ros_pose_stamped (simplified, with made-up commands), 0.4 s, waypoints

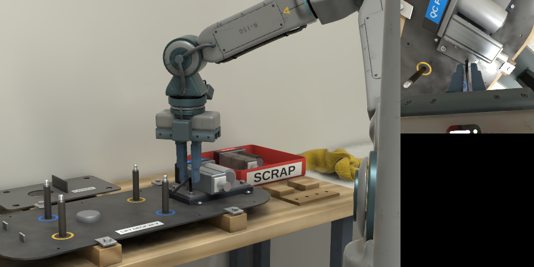R 541 42 887, 4 -4 -100, -74 -67 0, 13. Camera -496 608 1192, 85 -49 -19, -49 -87 0
pose: {position: {x: 0.5412, y: 0.0422, z: 0.8866}, orientation: {x: 0.913, y: -0.406, z: 0.027, w: 0.012}}
gripper: {position: 0.0128}

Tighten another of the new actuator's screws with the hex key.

pose: {position: {x: 0.5417, y: 0.0411, z: 0.8861}, orientation: {x: 0.913, y: -0.406, z: 0.031, w: 0.012}}
